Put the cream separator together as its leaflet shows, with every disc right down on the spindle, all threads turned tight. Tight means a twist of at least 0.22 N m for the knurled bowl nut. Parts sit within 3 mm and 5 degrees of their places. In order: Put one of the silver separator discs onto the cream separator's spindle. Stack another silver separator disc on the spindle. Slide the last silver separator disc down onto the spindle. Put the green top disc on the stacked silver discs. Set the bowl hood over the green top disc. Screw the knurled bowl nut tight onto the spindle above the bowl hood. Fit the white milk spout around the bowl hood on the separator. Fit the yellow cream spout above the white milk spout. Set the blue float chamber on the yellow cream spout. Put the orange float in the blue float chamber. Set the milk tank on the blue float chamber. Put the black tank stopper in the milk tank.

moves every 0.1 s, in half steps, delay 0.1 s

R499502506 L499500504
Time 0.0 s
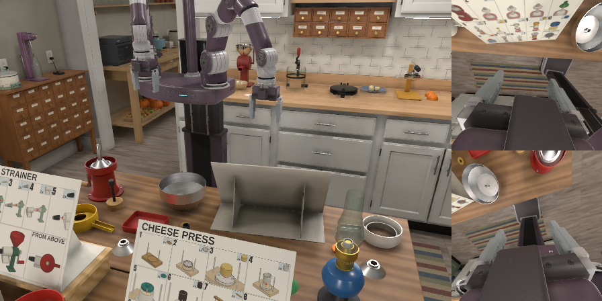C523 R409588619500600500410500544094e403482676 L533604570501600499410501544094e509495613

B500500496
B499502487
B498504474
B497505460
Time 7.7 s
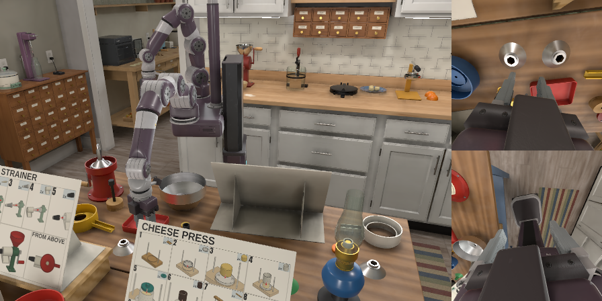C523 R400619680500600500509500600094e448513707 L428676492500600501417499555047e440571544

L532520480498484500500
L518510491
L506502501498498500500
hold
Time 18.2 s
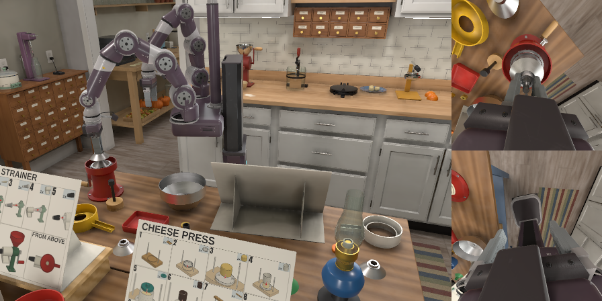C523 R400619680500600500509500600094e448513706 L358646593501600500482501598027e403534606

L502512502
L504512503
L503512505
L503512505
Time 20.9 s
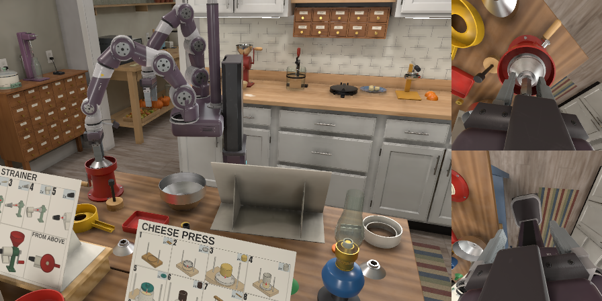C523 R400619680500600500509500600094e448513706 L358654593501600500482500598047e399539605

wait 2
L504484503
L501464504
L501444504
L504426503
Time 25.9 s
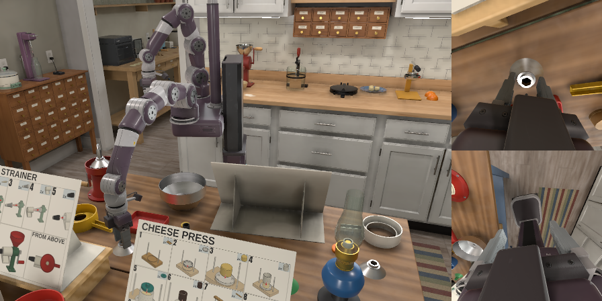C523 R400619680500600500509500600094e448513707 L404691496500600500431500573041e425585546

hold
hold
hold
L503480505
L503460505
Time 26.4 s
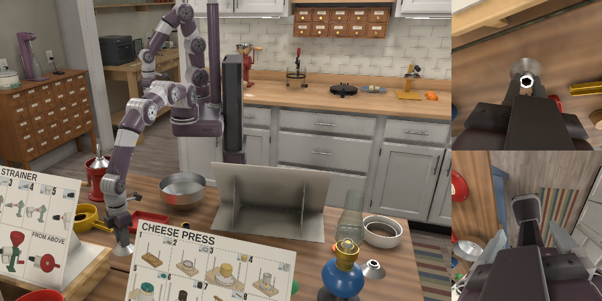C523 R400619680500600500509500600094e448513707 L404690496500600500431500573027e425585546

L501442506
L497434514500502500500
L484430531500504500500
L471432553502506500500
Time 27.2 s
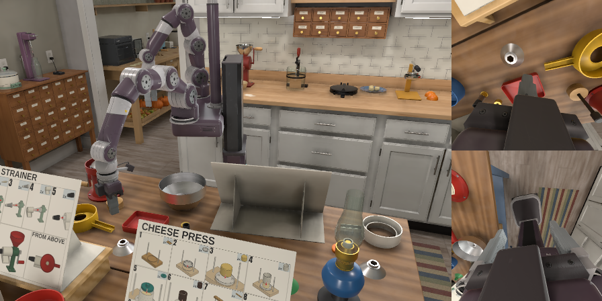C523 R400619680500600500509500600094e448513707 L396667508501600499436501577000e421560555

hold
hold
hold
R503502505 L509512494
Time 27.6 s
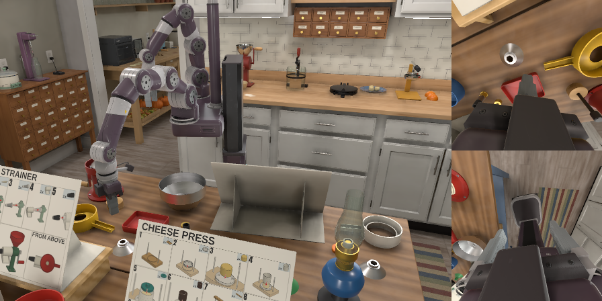C523 R400619680500600500509500600094e448513707 L396667507501600500436501577000e421560555

L518530479500498500540
L528548463500496502540
L534554454500496502537
L530548463
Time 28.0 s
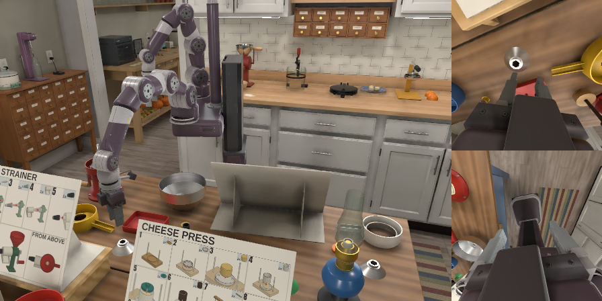C523 R400619680500600500509500600094e448513707 L400674501500600500434500575047e422567551

L523532478498498502500
L514514492
L506504501
hold
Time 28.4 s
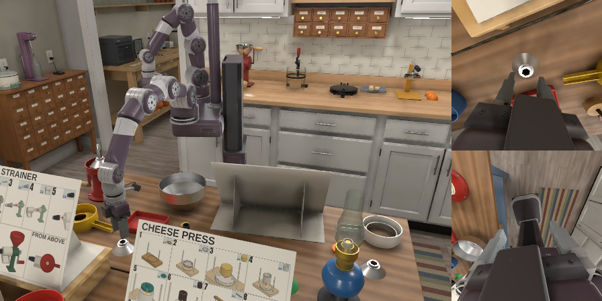C523 R400619680500600500509500600094e448513707 L404680496500600500433500575047e425576547

hold
L504498503
hold
L504498503
L504498503
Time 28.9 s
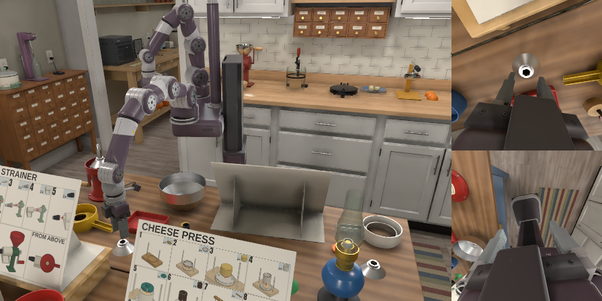C523 R400619680500600500509500600094e448513707 L404680496500600500433500575047e425576547

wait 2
L503514505500504500500
L503532505500506500500
L503538505500504500500
L503534505
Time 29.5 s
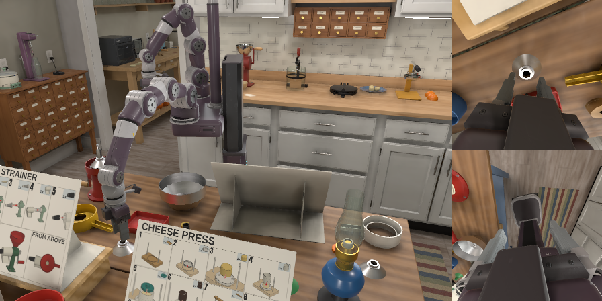C523 R400619680500600500509500600094e448513707 L404684496500600500435500576047e425579547

L503526505
L505518505
hold
hold
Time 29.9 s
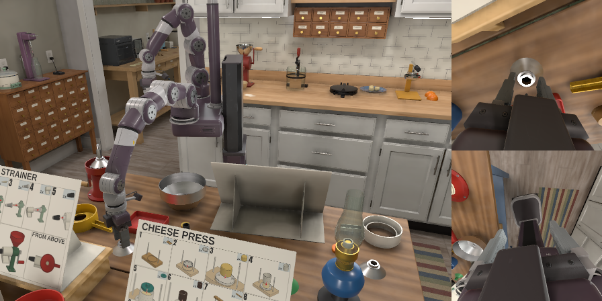C523 R400619680500600500509500600094e448513707 L404690496500600500436500576047e425585546

hold
L503498505500500500460
L503498505500500500460
L503500505500500500462
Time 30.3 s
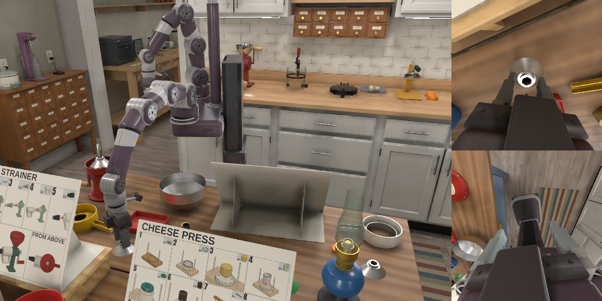C523 R400619680500600500509500600094e448513707 L404690496500600500436500576038e425585546

hold
hold
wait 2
L503480505
L503460505
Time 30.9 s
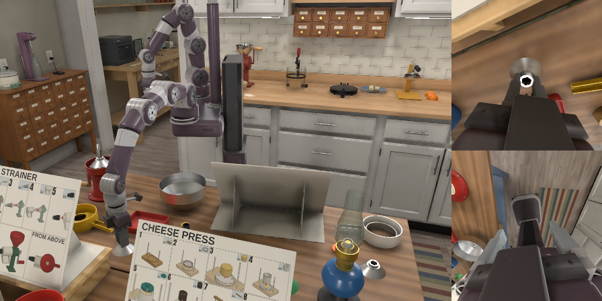C523 R400619680500600500509500600094e448513707 L404690496500600500436500576027e425585546

L501440506
L497432514500502500500
L484430531500504500500
L471432553502506500500
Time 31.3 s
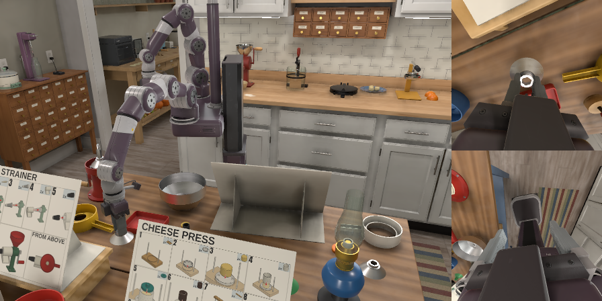C523 R400619680500600500509500600094e448513707 L403677497500600499436501577027e425574548

L462434568502508500500
L457436575502510500500
L454440581502510498500
L456442581502510500500
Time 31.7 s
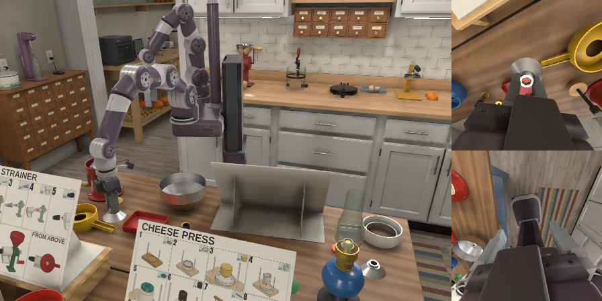C523 R400619680500600500509500600094e448513706 L394663511500600499441501581027e421558557

L458446581502512500500
L457444583502512500500
L459446586502512500500
L460446588502512500500
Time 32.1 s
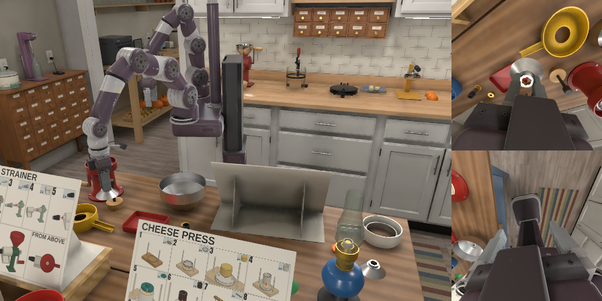C523 R400619680500600500509500600094e448513706 L384652529500600499448501585027e417545569

L463448586502512498500
L464448589502514498500
L466448589502514500500
L466450589502514500500
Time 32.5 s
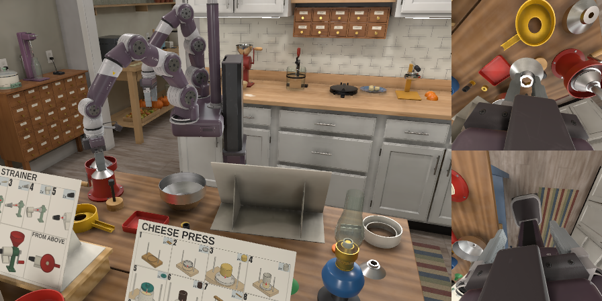C523 R400619680500600500509500600094e448513706 L375639550501600499457501591027e415533586

L466450591502514500500
L467452593502514500500
L467454593502516500500
L467458595502516500500
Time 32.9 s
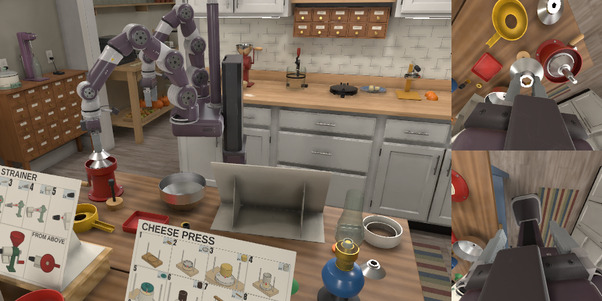C523 R400619680500600500509500600094e448513706 L368630567501600499466501594027e416528596

L467464597502516500500
L465474595502518498500
L468494581502516500500
L475516564502510500500
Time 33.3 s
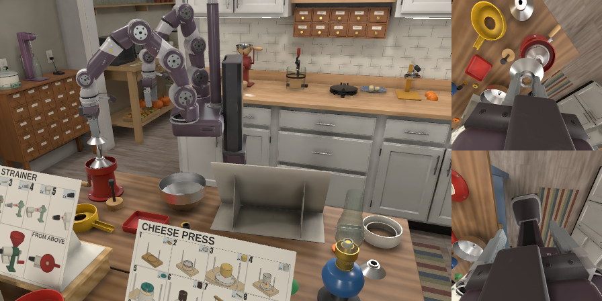C523 R400619680500600500509500600094e448513706 L361623586501600500478501598027e416524606

L486538538500506500500
L495550515
L501546504
L504534503
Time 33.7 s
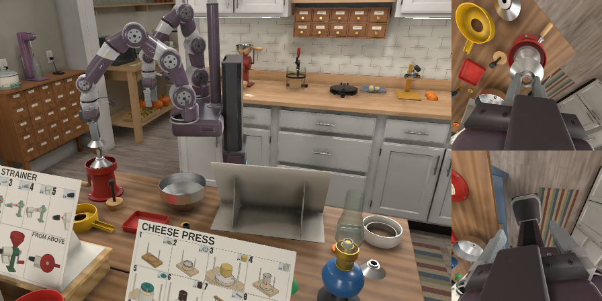C523 R400619680500600500509500600094e448513706 L358633593502600500482501598027e410528608

L504516503
hold
hold
L504500503
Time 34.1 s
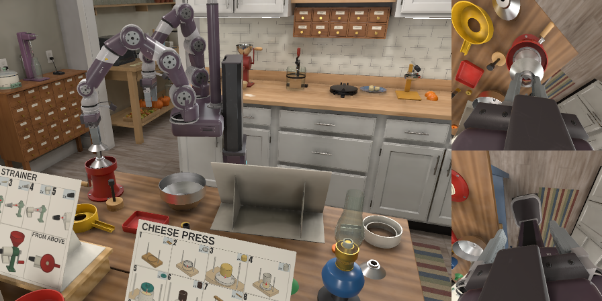C523 R400619680500600500509500600094e448513706 L358635593501600500482501598027e409529608

hold
hold
L504502503
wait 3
L504502503
L504508503
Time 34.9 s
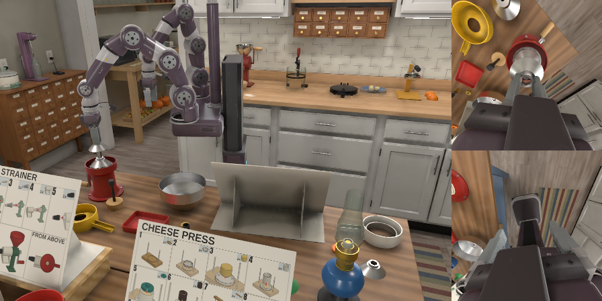C523 R400619680500600500509500600094e448513706 L358635593501600500482501598027e409529608

L504510503
L502510502
L502510502
L504512503
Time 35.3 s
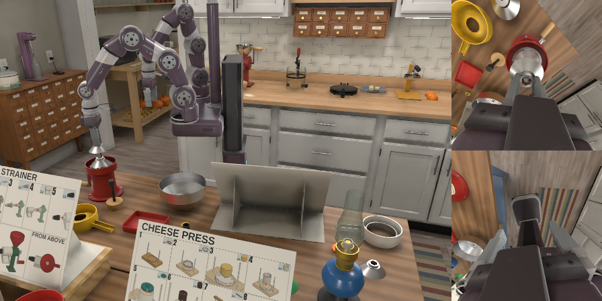C523 R400619680500600500509500600094e448513706 L358637593501600500482501598027e408530607

L504512503
L504510503
L504510503502500500500
L504512503
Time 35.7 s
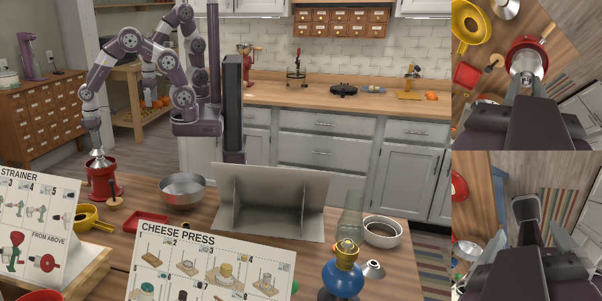C523 R400619680500600500509500600094e448513706 L358640593501600500482500598027e406532607

L504512503
L504510503
L504510503
L504510503
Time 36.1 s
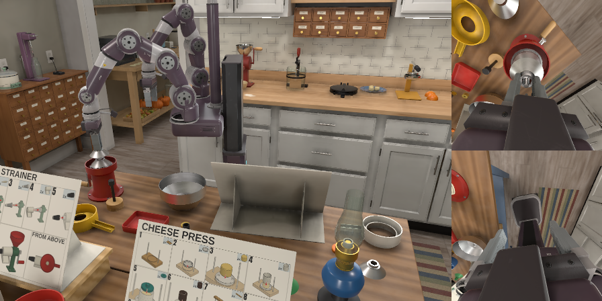C523 R400619680500600500509500600094e448513706 L358642593501600501482500598027e405533606

L504512503
L504512503
L504512503
L504510503
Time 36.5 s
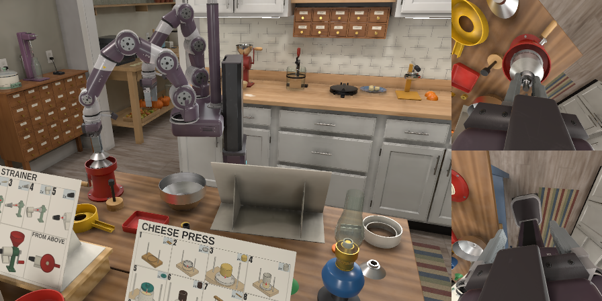C523 R400619680500600500509500600094e448513706 L358645593501600501482500598027e404534606

L504510503
L504510503
L504510503
L503512505
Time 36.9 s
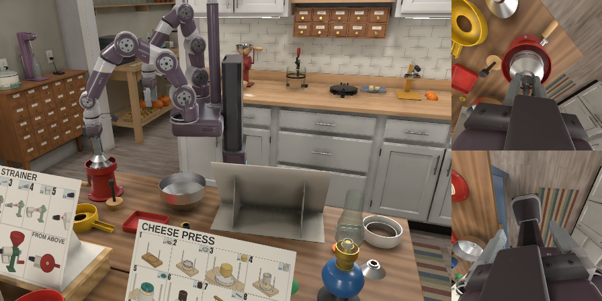C523 R400619680500600500509500600094e448513706 L358647593501600501482500598027e403535606

L503512505
L504512503
L504510503
L504510503
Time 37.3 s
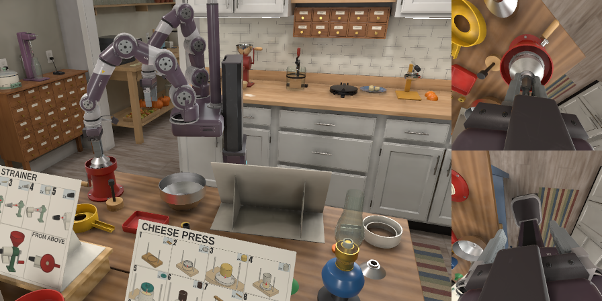C523 R400619680500600500509500600094e448513706 L358650593501600501482500598027e401537605

L504510503
L504508503
hold
hold
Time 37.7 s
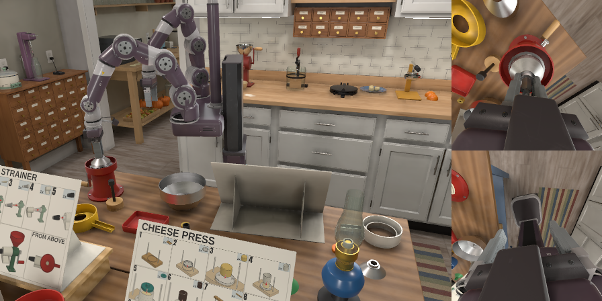C523 R400619680500600500509500600094e448513706 L358651593501600500482500598027e401538605

L502502502500500500500
hold
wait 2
L504500503
hold
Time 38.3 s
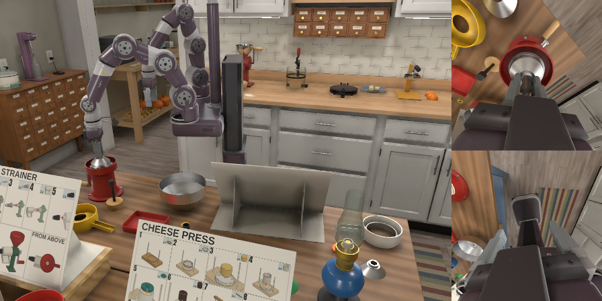C523 R400619680500600500509500600094e448513706 L358651593501600500482500598027e401538605

hold
hold
L504500503500500500520
hold
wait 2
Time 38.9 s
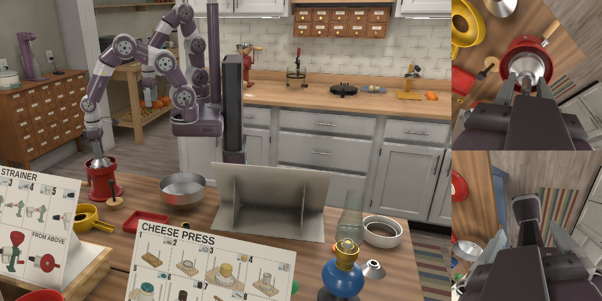C523 R400619680500600500509500600094e448513706 L358651593501600501482500598047e401538605

hold
L504486503
L504468503
L503448505
L503432505
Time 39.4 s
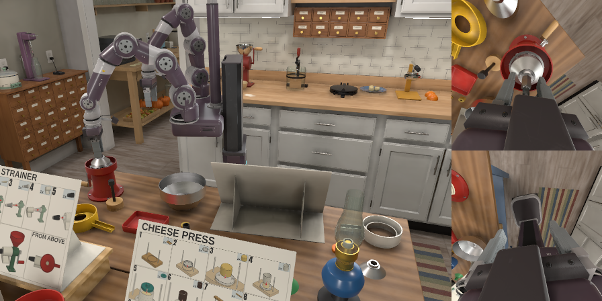C523 R400619680500600500509500600094e448513706 L357648593501600501482500598047e403535606

L502422500
L501422496500498500500
L492444480500490500500
L479478461500484500500
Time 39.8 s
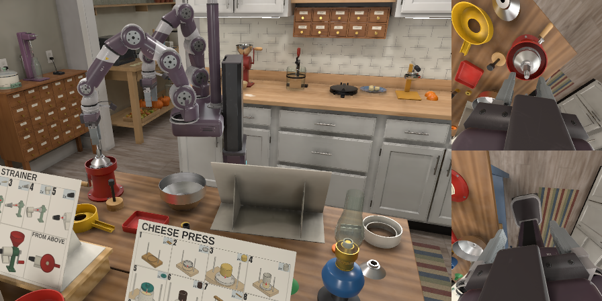C523 R400619680500600500509500600094e448513706 L357630592500600500480500598047e411527607

L473514442500478500500
L469542429498472500500
L473560428498472500500
L481566433498476502500
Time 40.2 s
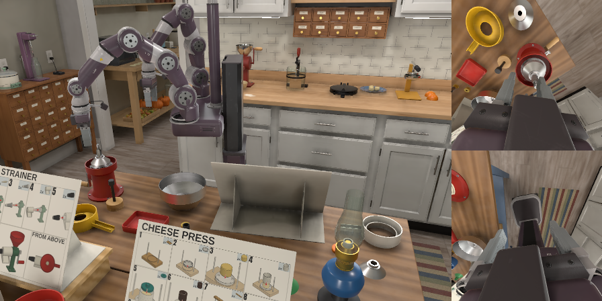C523 R400619680500600500509500600094e448513706 L350635578501600501463500593047e403535599

L490556449497482504500
L496540469498488502500
L500522488498494502500
L501510496
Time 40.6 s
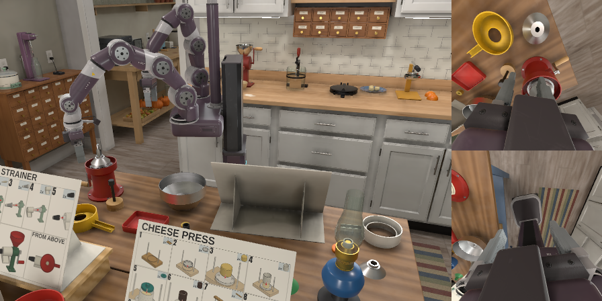C523 R400619680500600500509500600094e448513707 L348644569501600501453500588047e399542594

hold
L504500503
hold
hold
B499500501
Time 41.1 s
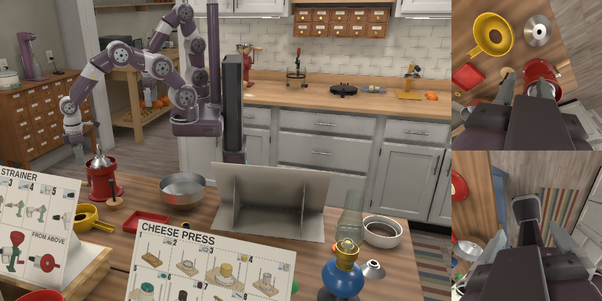C523 R400619680500600500509500600094e448513707 L347646568500600500452500588047e398543593

B491501508
B479503519
B467504530
B456505540
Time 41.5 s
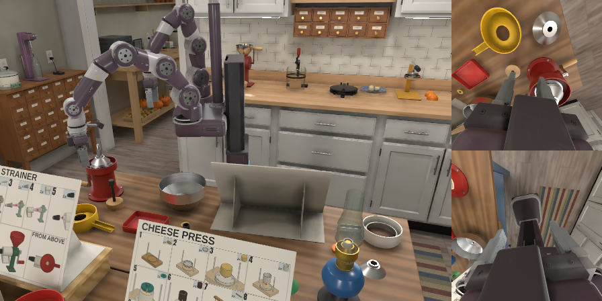C523 R404619676500600500505500600094e451513705 L356646562501600500449501586047e405542590

B447506548
B440506554
B438506557
L500500506500500500500 B437506557
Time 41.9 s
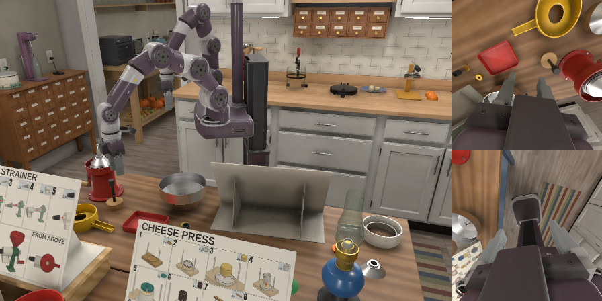C523 R428619662500600500490500600094e468513699 L397646542500600500437500577047e437542578

B440506555
B446505550
B453505543
B464504533
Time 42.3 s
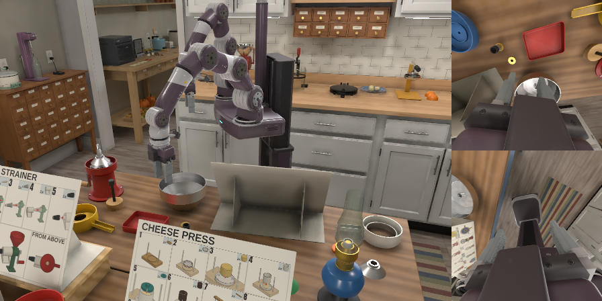C523 R456619651499600500473500596094e491513693 L447645528499600500424500565047e485543569

B475503523
B488501511
B494504507
B491513514
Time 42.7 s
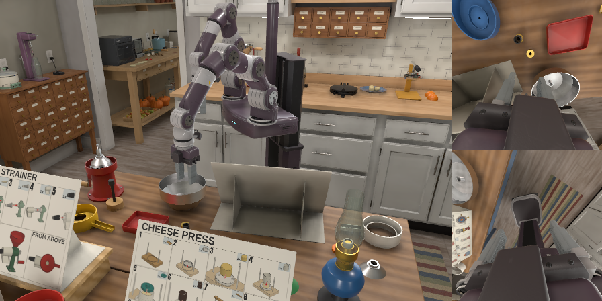C523 R463619649500600500469500595094e496513692 L459646525500600500422500562047e495543569

B483523526
B476532537
B469540547
B464546553
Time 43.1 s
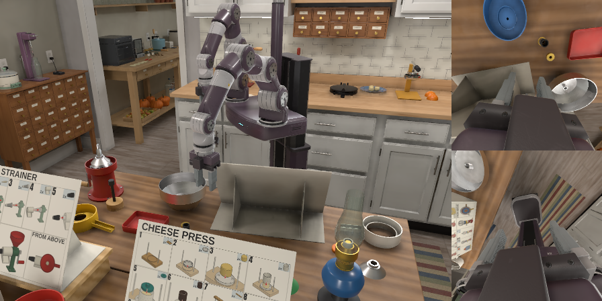C523 R479619631500600500459500591094e508513679 L489646508500600500415500553047e521542555

B461549557
B460549557
B462547555
B466543550
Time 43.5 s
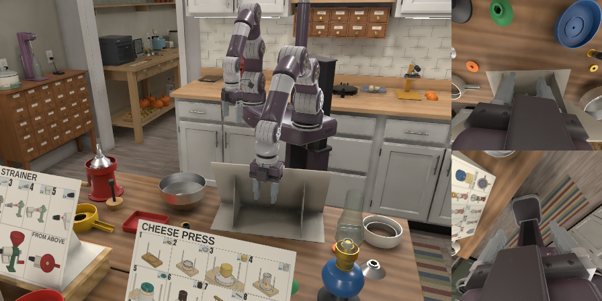C523 R505619611500600500446500584094e524513665 L532646491500600500408500540047e552542544

B471537544
B478529534
B486519522
B494508510
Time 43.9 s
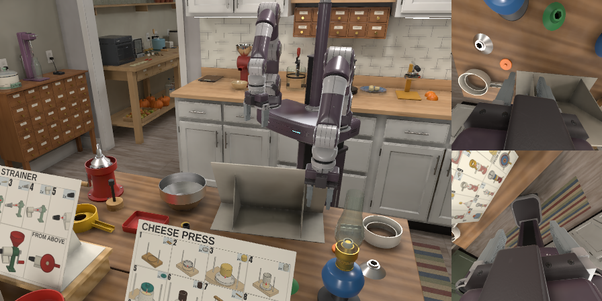C523 R528619598499600500436500577094e541513652 L569646482499600500404499529047e585542536

hold
hold
hold
hold
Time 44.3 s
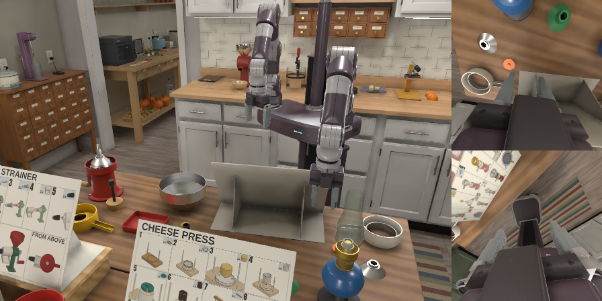C523 R527619598500600500435500576094e543513651 L570646482500600500404500528047e589543536

hold
hold
hold
hold
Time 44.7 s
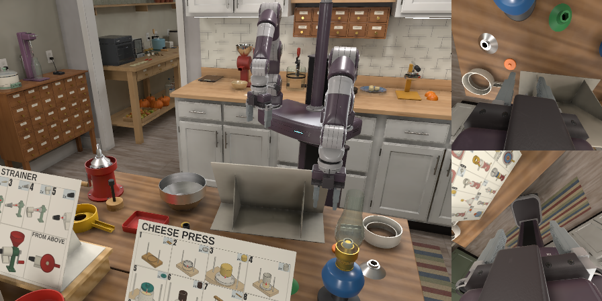C523 R529619597500600500435500576094e543513651 L572646482500600500404500528047e589543536

hold
L520504494500496500500
L539512484500490500500
L557530474500484500500
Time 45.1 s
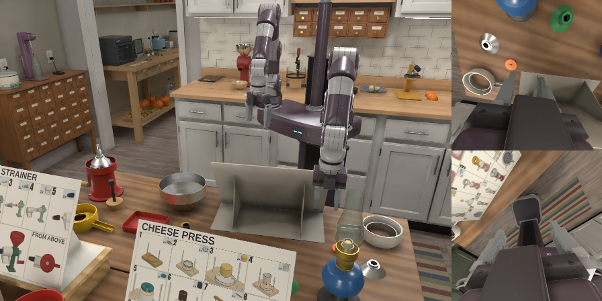C523 R528619598500600500435500576094e543513651 L574646480500600500403500526047e590543535

L571548470500480500500
L577564471498480501500
R501502504 L575572472497480499500
L574578478499482498500
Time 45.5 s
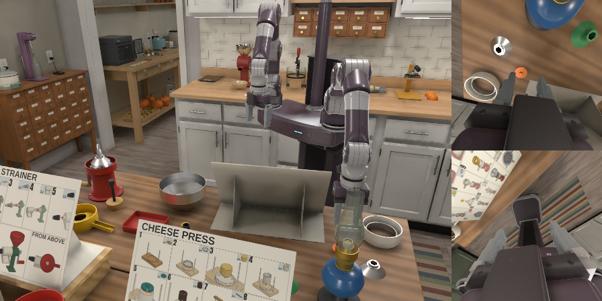C523 R528619597500600500435500576094e543513651 L589658473499600501401499512047e597551528

L573580480497482499500
L571576484497482499500
L566568488497484499500
L553550494497488499500
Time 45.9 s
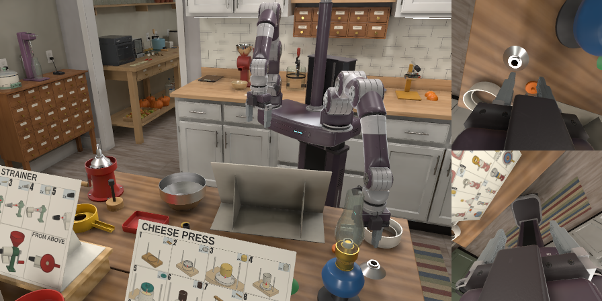C523 R528619597500600500435500576094e543513651 L604675468499600501400499498047e605564520

L537532497497492499500
L517514501499496498500
L505504504
hold
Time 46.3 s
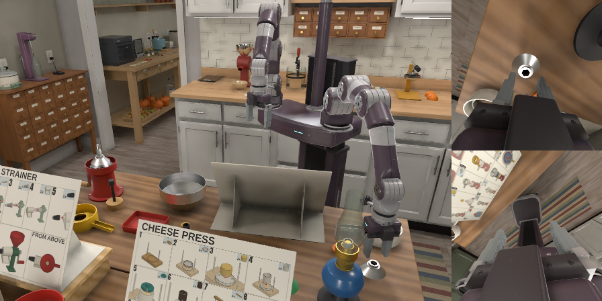C523 R528619597500600500435500576094e543513651 L611681466500600501400500493047e610572518

hold
L501506504498512501500
L503512505498524501500
L504518507500530500500
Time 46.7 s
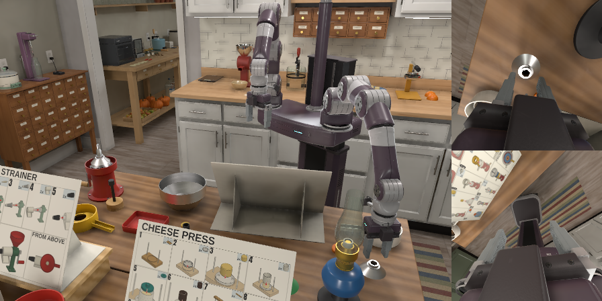C523 R528619597500600500435500576094e543513651 L611682466499600500400499499047e610572517

L502520506499532498500
L501526504499524498500
L500532507500512500500
L502526506498504501500
